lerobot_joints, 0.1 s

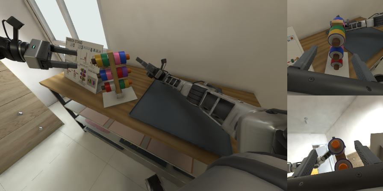R joints 60 28 -62 30 16 95 -97, 586 -215 209, 11 76 64, 99 -4 -13, 86. L joints 80 30 -57 57 -51 74 -79, 593 79 264, 6 -94 -34, -97 2 -24, 80. Torso joints 335. Base. Head -23 42. Camera 117 -33 415, 69 -29 -67, -39 -92 0
{"right_j1.pos": 60.4, "right_j2.pos": 28.4, "right_j3.pos": -61.9, "right_j4.pos": 30.1, "right_j5.pos": 15.9, "right_j6.pos": 95.0, "right_j7.pos": -97.0, "right_grip.pos": 78, "left_j1.pos": 80.1, "left_j2.pos": 29.8, "left_j3.pos": -56.8, "left_j4.pos": 56.9, "left_j5.pos": -51.0, "left_j6.pos": 74.5, "left_j7.pos": -78.6, "left_grip.pos": 72, "t1.pos": 335.0, "forward.pos": 0.0, "left.pos": 0.0, "turn_left.pos": 0.0, "pan.pos": -22.9, "tilt.pos": 41.9}

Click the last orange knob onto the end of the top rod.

{"right_j1.pos": 61.8, "right_j2.pos": 25.5, "right_j3.pos": -61.6, "right_j4.pos": 17.6, "right_j5.pos": 15.3, "right_j6.pos": 104.0, "right_j7.pos": -94.2, "right_grip.pos": 82, "left_j1.pos": 82.0, "left_j2.pos": 31.4, "left_j3.pos": -55.8, "left_j4.pos": 54.3, "left_j5.pos": -50.0, "left_j6.pos": 79.1, "left_j7.pos": -79.4, "left_grip.pos": 82, "t1.pos": 335.0, "forward.pos": -0.1, "left.pos": 0.0, "turn_left.pos": 0.0, "pan.pos": -22.9, "tilt.pos": 41.9}
